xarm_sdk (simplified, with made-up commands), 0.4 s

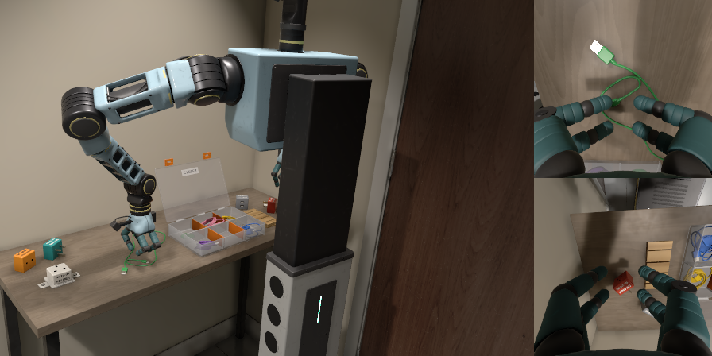R 359 -290 897, 0 0 -100, -10 99 0, 40, tips 19 -28 131, 19 28 131, -19 28 131, -19 -28 131. L 294 302 785, 0 0 -100, 98 18 0, 22, tips 19 19 109, 19 -19 109, -19 -19 109, -19 19 109. Base. Camera -864 750 1465, 75 -58 -33, -59 -80 8
right.set_servo_cartesian([359.5, -290.0, 896.5, 179.9, 0.0, -174.2])
right.set_gripper_position(302)
right.move_thumb(18.6, -27.9, 131.4)
right.move_index(18.6, 28.0, 131.2)
right.move_middle(-18.6, 27.9, 131.1)
right.move_ring(-18.6, -27.6, 131.3)
left.set_servo_cartesian([293.7, 301.6, 785.2, 179.8, -0.3, 100.5])
left.set_gripper_position(170)
left.move_thumb(18.6, 19.1, 108.9)
left.move_index(18.6, -19.5, 108.9)
left.move_middle(-18.6, -19.1, 109.4)
left.move_ring(-18.6, 19.3, 109.0)
base.move(0.0, 0.0, 0.0)

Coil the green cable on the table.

right.set_servo_cartesian([359.6, -290.0, 896.4, 179.8, 0.0, -174.2])
right.set_gripper_position(304)
right.move_thumb(18.6, -28.1, 131.4)
right.move_index(18.6, 28.0, 131.5)
right.move_middle(-18.6, 27.7, 131.5)
right.move_ring(-18.6, -28.0, 131.4)
left.set_servo_cartesian([293.3, 301.4, 787.3, 179.6, 0.0, 160.9])
left.set_gripper_position(169)
left.move_thumb(18.6, 19.0, 109.0)
left.move_index(18.6, -19.4, 109.0)
left.move_middle(-18.6, -18.9, 109.3)
left.move_ring(-18.6, 20.3, 109.3)
